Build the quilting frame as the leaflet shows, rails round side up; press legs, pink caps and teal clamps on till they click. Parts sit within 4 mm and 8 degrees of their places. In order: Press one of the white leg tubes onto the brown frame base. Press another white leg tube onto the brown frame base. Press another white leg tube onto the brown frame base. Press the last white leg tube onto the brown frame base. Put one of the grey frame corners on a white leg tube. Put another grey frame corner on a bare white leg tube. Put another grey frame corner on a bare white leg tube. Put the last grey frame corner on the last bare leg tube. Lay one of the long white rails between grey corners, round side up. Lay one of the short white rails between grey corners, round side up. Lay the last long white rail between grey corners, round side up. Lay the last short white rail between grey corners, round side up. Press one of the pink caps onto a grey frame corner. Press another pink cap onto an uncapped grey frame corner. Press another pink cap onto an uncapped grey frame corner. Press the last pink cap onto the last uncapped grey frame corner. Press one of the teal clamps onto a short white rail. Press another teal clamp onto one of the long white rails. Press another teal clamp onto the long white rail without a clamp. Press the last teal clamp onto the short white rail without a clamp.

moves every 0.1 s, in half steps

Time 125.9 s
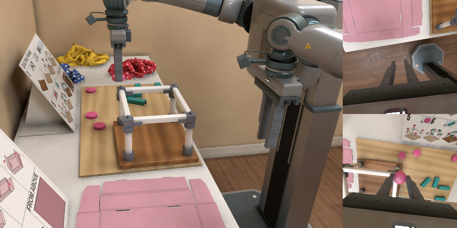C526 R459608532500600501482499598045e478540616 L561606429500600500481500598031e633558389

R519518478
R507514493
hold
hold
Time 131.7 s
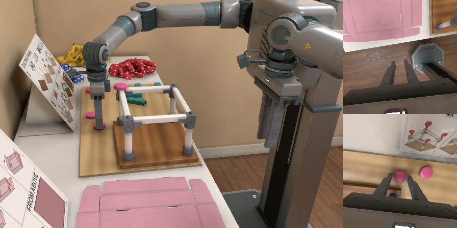C526 R440654531500600500482500598056e476568606 L561606429500600500481500598031e633558389

R500514502
R502506502
hold
hold
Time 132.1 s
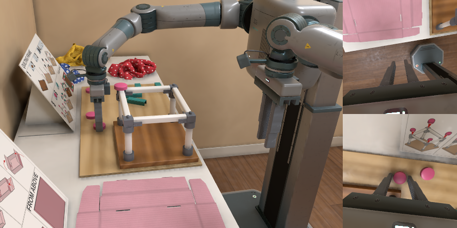C526 R439656531500600500481500598056e476570606 L561606429500600500481500598031e633558389

R502498502500500500460
R502498502500500500460
R502498502500500500460
R502498502500500500490
R502498502500500500490
R502498502500500500490
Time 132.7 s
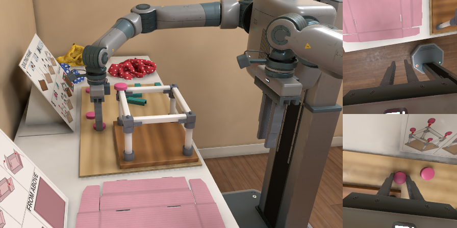C526 R439656531500600500482500598044e477570606 L561606429500600500481500598031e633558389

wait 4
R502472502
R502440500
R502392498
R507362495
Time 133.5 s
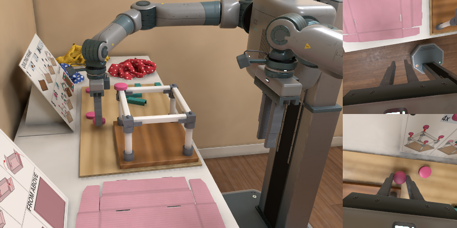C526 R439648531500600500482500598044e476565607 L560606429500600500481500598031e633558389

R517346478
R529348459
R546366427
R559390402
